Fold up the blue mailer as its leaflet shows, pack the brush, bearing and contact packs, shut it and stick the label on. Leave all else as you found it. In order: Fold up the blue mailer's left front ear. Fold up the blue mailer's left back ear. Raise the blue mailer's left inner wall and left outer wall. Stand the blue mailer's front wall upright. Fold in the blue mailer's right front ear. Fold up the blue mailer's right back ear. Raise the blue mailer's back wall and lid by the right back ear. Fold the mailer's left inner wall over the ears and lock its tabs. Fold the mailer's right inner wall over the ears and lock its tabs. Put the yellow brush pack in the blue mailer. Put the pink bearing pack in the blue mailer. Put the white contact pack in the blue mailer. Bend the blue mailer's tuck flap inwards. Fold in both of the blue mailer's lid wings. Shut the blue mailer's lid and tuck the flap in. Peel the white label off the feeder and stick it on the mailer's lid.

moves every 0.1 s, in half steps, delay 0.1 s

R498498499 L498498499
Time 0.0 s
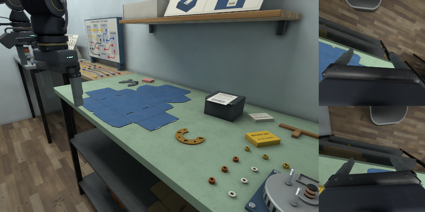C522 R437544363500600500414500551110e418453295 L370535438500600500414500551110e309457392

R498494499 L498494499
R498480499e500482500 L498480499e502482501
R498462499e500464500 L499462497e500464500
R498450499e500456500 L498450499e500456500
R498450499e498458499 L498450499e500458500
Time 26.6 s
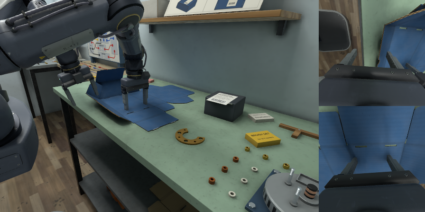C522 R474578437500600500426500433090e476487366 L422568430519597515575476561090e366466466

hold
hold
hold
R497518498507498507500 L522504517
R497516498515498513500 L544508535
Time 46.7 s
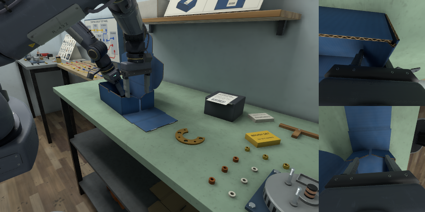C522 R478560425500600500423500437079e475474351 L450575473531592523440500580050e378463456

L487504515
L490502515501500498460
L492504512499500497471
hold
hold
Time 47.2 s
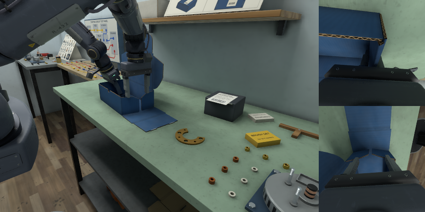C522 R478560425500600500423500437079e475474351 L448575475530592523439500580014e376464457

hold
hold
hold
hold
hold
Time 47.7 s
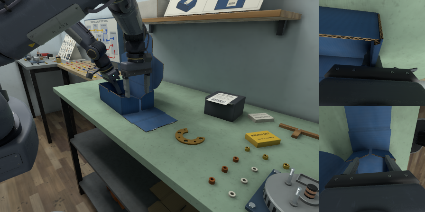C522 R478560425500600500423500437079e475474351 L448575475531592523439500580009e376464458

hold
hold
L501502498501500498508
hold
L501512498
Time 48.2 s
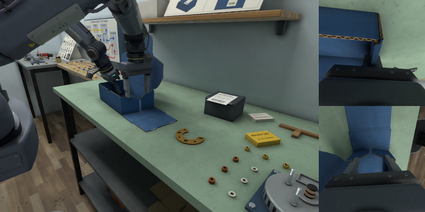C522 R478560425500600500423500437079e475474351 L448575475531592523440500580009e376464458

L502522497
L501532498
L501538498498500499508
L501536498
L503532499502500497508
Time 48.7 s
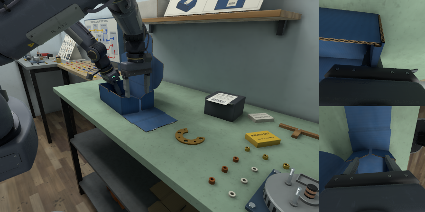C522 R478560425500600500423500437079e475474352 L448577475530593523439500580010e377465458

hold
hold
hold
hold
hold
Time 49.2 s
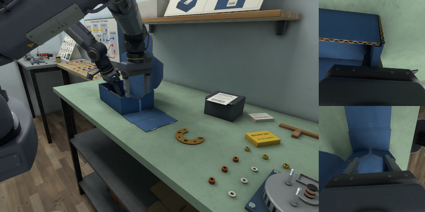C522 R478560425500600500423500437079e475474352 L447577475529593522439500580010e377466459

R499508497500500500460 L503530499503500495540
R502482494500504500460 L503530499503500495540
R509454487500512500460 L503530499503500495540
R525458471500538500460 L504530501503500495540
R542486453500562500460e497480459 L504530501503500495540
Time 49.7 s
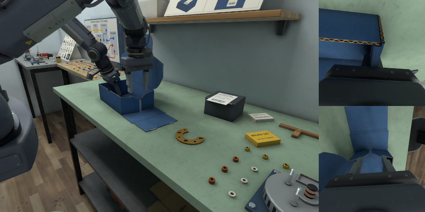C522 R479554423500600500418500443051e474472350 L447577475529593522440500580014e377465459

R549506442500572500460e499486456 L504530501503500495540
R551514440500574500466e498488460 L503526502506500495540
R545522444500574500500e498490467 L506504499506498495540
R547530442500576500500e500494471 L508484496505498496540
R544536443500574500500e501498477 L511480488501498503540
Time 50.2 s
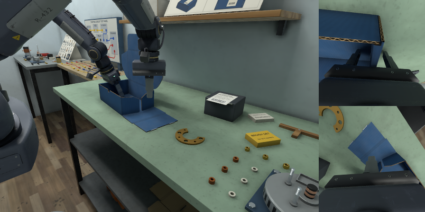C522 R492558408500600500400500507000e473467339 L448577474529593521440501580075e376466459

R541542440498574499500e505502482 L507484478495500514528
R538546444498572499500 L501494474489500519500
R539550447500572500500 L501500474485500521500
R530552455501562498500 L501504474485500521500
R523552467501548498500 L501504474485500521500
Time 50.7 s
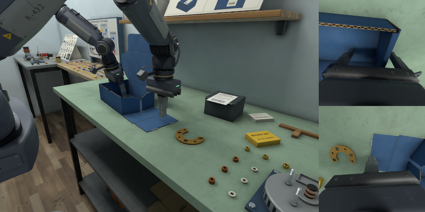C522 R504570393500600500427500569000e475468334 L450574469514598513440498580110e378468460

R510534482500526500500 L501504474485498521500
R503510495 L500504476486498520500
L500502483491500513500
hold
hold
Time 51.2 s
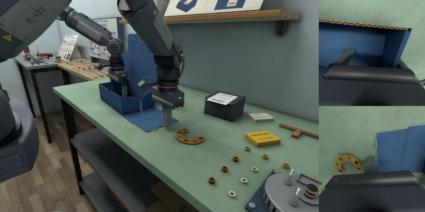C522 R506576390500600500440500580000e476470334 L450575463498600502440497580110e385475460

hold
hold
L497500501
R494500501 L496500502
hold
R497498501
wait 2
R498512499 L498518499
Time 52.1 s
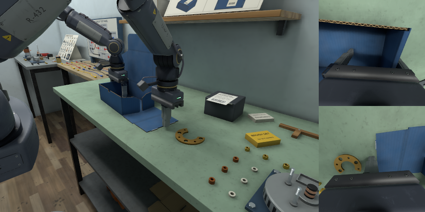C522 R506576390500600500439500579000e476470334 L450576464498600502440497580110e385475461

R496524502 L498534499
R490518510 L497526501
R485504519
R485502519 L497518501
R489500512502500501500
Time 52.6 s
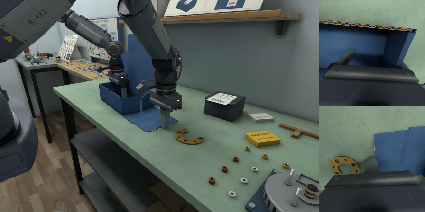C522 R504579391500600500439500580000e477472336 L450578463499600501440499580109e385476462

R490492510508500506500
R489480512517500511500
R488470514524500519500
R486464517529500522500
R481460524532500524500e508516442
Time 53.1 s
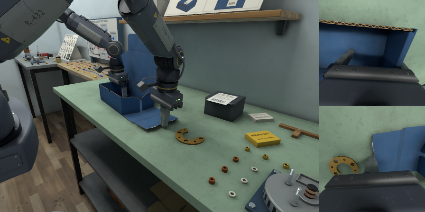C522 R504576392494599508440490579000e477472331 L450578464500600500440500580109e384477462

R474456531531500521500e508518450
R463454547525498517500
R451456561515498510500
R447472568
R453490558503500502500
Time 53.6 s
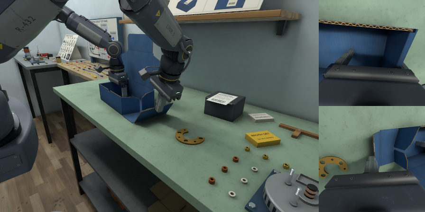C522 R498565400478593528443464574000e478473323 L450578464500600500440500580109e384477462

R471526536
R488558511500500500500
R499568497497500498500
R503560492495500497500
R498536499
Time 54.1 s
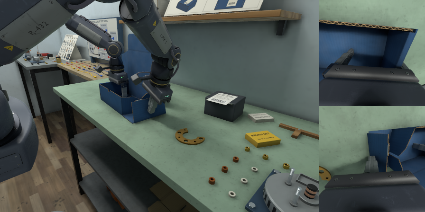C522 R492573408478593528444464574000e480476330 L450578464500600500440500580109e384477462

R493518507
R490502510
R490490510502500501500
R487468515505500503500
R480448523507500505500
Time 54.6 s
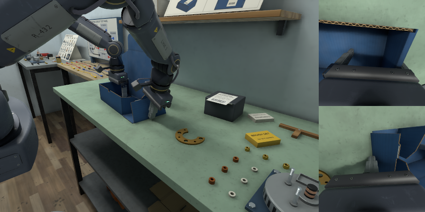C522 R492576408479594527444466575000e481478331 L450578464500600500440500580109e384477462

R474444531507500505500e492486494
R470446537508498506500
R465454544508498506500
R462466549508500506500
R457480553508500506500
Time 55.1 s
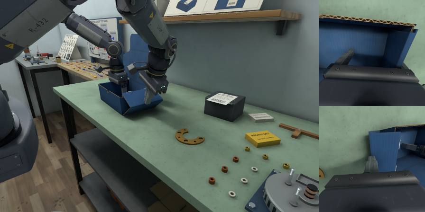C522 R487563414476592532445460573000e478473330 L450578464500600500440499580109e384477462

R458494551508500506500
R472506534
hold
hold
hold
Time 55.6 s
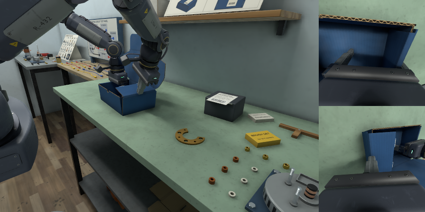C522 R480557424472589537447454571000e477472334 L450578464500600500440500580109e385477462

R515514479507500505540
R532514456514500512540
R541516443519500515540
R539516447523500516540
R537522450525500517530
